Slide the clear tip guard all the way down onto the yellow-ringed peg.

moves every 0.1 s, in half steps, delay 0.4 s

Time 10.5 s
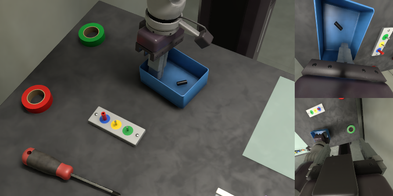C557 R463592386500600500421500562094e481484430 L496655366486598484435479427000e507530377

L516492517
L514484518
L509486511
hold
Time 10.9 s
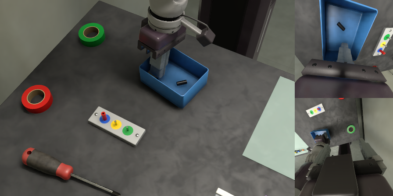C557 R463592385500600500421500562094e481484430 L497656368486598484435479427000e507530378

hold
hold
hold
hold
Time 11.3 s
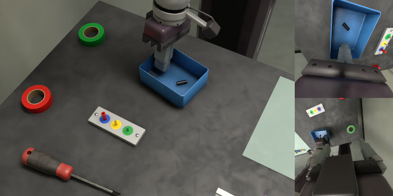C557 R463592386500600500421500562094e481484431 L500654371486598484435479427000e507528380

L497490499508500514514
L494482496517502528500
L490478493529504540500
L486478493542504545500
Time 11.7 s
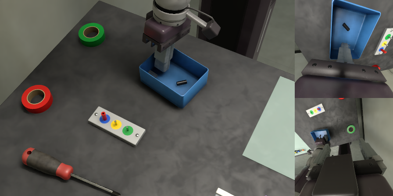C557 R463592385500600500421500562094e481484430 L500654370486598484435479427000e507528380

L486480493554504537500
L486482493559506529500
L492488492551504517500
L497492497540502506500
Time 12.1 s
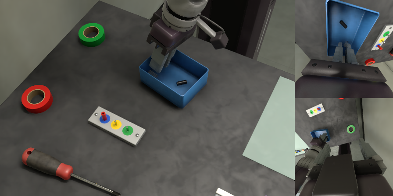C557 R463592386500600500421500562094e481484431 L498650369466594499439477425014e514527371

L500494500523502503500
hold
hold
hold
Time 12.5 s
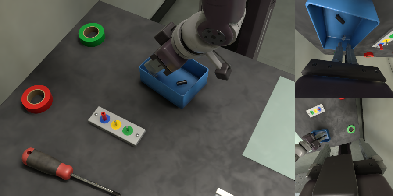C557 R463592385500600500421500562094e481484431 L495648367452581532439495421014e525531352

hold
L500512504498504501500
L501526506498508501500
L501530506500508500500
